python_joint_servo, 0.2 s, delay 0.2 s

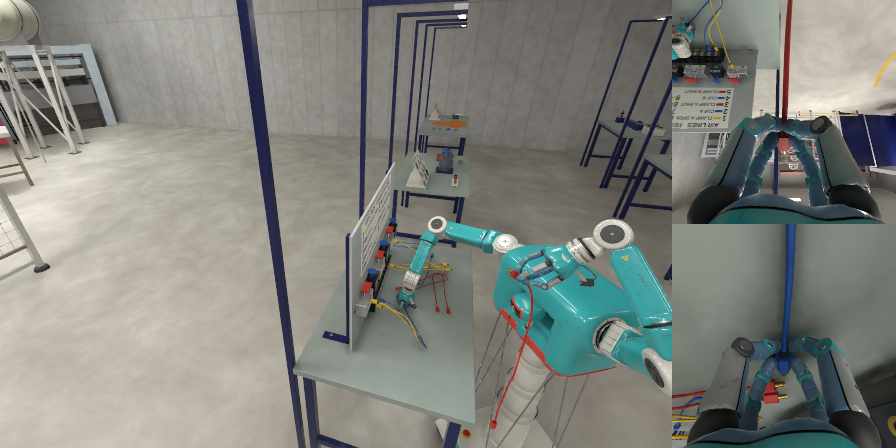R joints 65 72 -100 99 70 -59 94, 407 -454 14, 2 -24 -97, 73 -66 18, 19, tips 0 -14 122, 15 0 123, 0 19 124, -20 0 124. L joints 121 71 -47 97 109 -100 -6, 375 197 681, 60 -32 -73, -12 87 -48, 11, tips 0 8 120, 9 0 122, 0 -17 123, -16 0 123. Torso joints 481. Base. Camera 965 784 1230, -14 -86 -48, -98 18 -2
right.servo_j([1.141, 1.252, -1.753, 1.728, 1.216, -1.028, 1.635])
right.gripper.move(0.019)
right.move_thumb(0.000, -0.014, 0.122)
right.move_index(0.015, 0.000, 0.123)
right.move_middle(0.000, 0.019, 0.124)
right.move_ring(-0.020, 0.000, 0.124)
left.servo_j([2.118, 1.235, -0.813, 1.697, 1.898, -1.749, -0.098])
left.gripper.move(0.011)
left.move_thumb(0.000, 0.008, 0.120)
left.move_index(0.009, 0.000, 0.122)
left.move_middle(0.000, -0.017, 0.123)
left.move_ring(-0.016, 0.000, 0.123)
torso.move(0.481)
base.move(0.000, 0.000, 0.000)

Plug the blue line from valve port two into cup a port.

right.servo_j([1.134, 1.245, -1.757, 1.719, 1.213, -1.023, 1.633])
right.gripper.move(0.014)
right.move_thumb(0.000, -0.008, 0.123)
right.move_index(0.008, 0.000, 0.123)
right.move_middle(0.000, 0.020, 0.123)
right.move_ring(-0.019, 0.000, 0.124)
left.servo_j([2.119, 1.230, -0.815, 1.692, 1.896, -1.750, -0.098])
left.gripper.move(0.000)
left.move_thumb(0.000, -0.016, 0.100)
left.move_index(-0.028, 0.000, 0.085)
left.move_middle(0.000, 0.023, 0.087)
left.move_ring(0.023, 0.000, 0.088)
